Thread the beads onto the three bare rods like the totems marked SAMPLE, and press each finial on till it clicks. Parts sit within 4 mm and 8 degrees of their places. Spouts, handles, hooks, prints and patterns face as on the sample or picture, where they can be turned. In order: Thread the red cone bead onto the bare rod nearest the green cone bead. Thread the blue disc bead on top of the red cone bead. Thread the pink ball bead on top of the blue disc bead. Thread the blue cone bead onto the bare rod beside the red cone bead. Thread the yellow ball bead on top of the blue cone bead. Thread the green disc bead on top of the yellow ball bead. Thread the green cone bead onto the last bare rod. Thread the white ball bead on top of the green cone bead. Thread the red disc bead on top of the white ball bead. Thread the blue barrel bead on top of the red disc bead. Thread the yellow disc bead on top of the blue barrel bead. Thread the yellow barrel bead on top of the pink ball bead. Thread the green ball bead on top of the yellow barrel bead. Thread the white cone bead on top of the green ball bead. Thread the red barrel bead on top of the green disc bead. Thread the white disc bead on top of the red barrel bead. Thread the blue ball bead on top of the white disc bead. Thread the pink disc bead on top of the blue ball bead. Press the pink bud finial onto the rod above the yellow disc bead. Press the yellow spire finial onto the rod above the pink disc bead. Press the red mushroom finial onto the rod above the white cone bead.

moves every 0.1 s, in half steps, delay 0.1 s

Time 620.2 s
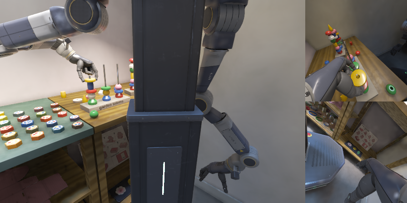C518 R573656398500600500420500560096t515488623i521606624m504606625r487607622l472604602e548552401 L415541457526593473428500430036t515488624i515419625m506455563r490457556l478458550e377497378

L460504529500480500500t500508500i500492500m500501505r500501504l500502504
L446512540502472501500t500506500m500502507r500501503l500501503
L440516545502466501500m500502508r500502507l501502506e500502508
L442516545500464500500m500500506r500501504l501501503e499498510
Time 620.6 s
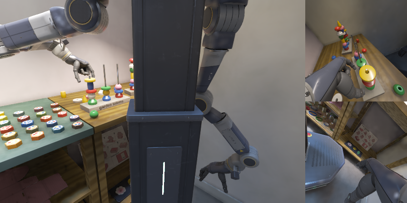C518 R573656398500600500420500560096t515488623i521606624m504606625r487607622l472604602e548552401 L407542463530593477439500421045t514495625i515412625m506457567r490458558l478460553e377498379

L445516542500464500500m500499504l500500502e501504511
L448514541502464501500r500500502l500500502e501506509
L448514539502464501500r500500502e501502504
L449516537499464502500m500500501r500500502
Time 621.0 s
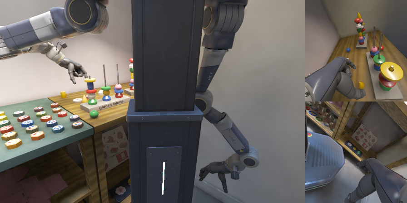C518 R573656398500600500420500560096t515488623i521606624m504606625r487607622l472604602e548552401 L394546474535593486462500407047t515496625i515411625m506457573r490459563l478460556e377499382

L452516535499464502500r500500502l501500502
L453516536502462501500
L452516535502462501500
L450516533501464502500
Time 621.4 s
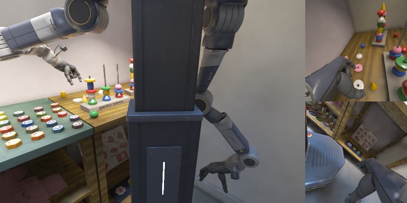C518 R573656398500600500420500560096t515488623i521606624m504606625r487607622l472604602e548552401 L383550483538593496490500401047t515496625i515411625m506457574r490459565l479461559e377500384

L450518533499464502500
L450520533500464500500e500498521
L450520533502464501500e497492522
L446522534501464502500e501498525
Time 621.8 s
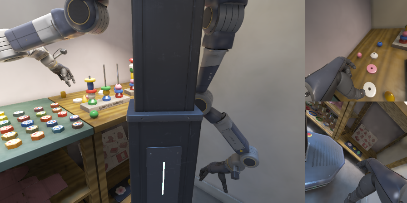C518 R573656398500600500420500560096t515488623i521606624m504606625r487607622l472604602e548552401 L372554491537593506517500401047t515496625i515411625m506457574r490459566l479460559e378500388

L444524533499464502500e505504533
L442526532500464500500e505502537
L440530532502464501500
L443530531501468502500
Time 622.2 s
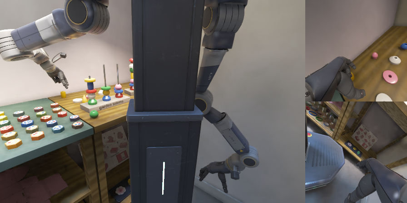C518 R573656398500600500420500560096t515488623i521606624m504606625r487607622l472604602e548552401 L359560499534593516543500410047t515496625i515411625m506457574r490459566l479460559e378500395

L456526522499478502500
L471518512500486500500
L488508505502492501500
hold
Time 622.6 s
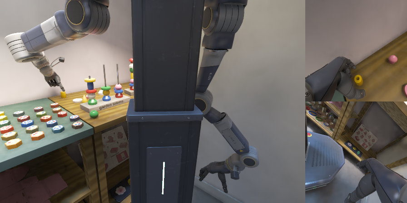C518 R573656399500600500420500560096t515488623i521606624m504606625r487607622l472604602e548552402 L348566505531593522558499419047t515496625i515411625m506457574r490459566l479460559e381502403

hold
L499516498499500502500t500497500i500504500
L497532497t500489500i500512500
L501534498i500512500
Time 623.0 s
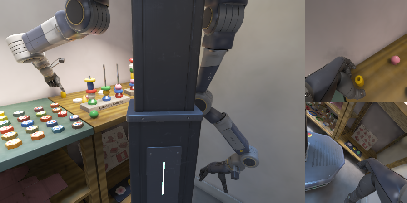C518 R573656398500600500420500560096t515488623i521606624m504606625r487607622l472604602e548552402 L348568505530593523560500420047t515495625i515412625m506457574r490459566l479460559e381503404

L502526501t500490500i500512500
L502518499t500491500i500512500
L502510499t500491500i500512500
L502504499t500491500i500511500
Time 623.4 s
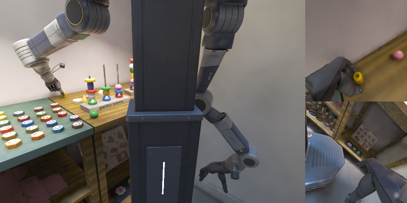C518 R573656398500600500420500560096t515488623i521606624m504606625r487607622l472604602e548552402 L347575505530593522559500420027t515483625i515427625m506457574r490459566l479460559e384507406

Lt500490500i500506500
Lt501499499i501503499
Lt501494498i501508497m500500498r500500498l500500498
Lt501489497i502514496m500500497r500500497
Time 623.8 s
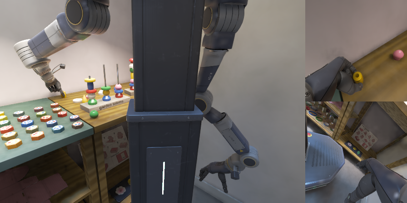C518 R573656398500600500420500560096t515488623i521606624m504606625r487607622l472604602e548552402 L347575505530593523559500420017t515477625i515434626m506457574r490459566l479460559e384507406

Lt501487497i502513496l501500497
L502494499t501485497i502513497m500500497r500500497
L503478497i502513496m500500497r500500497l501499498
L504458495500504500500m500500497l500500498e485474487
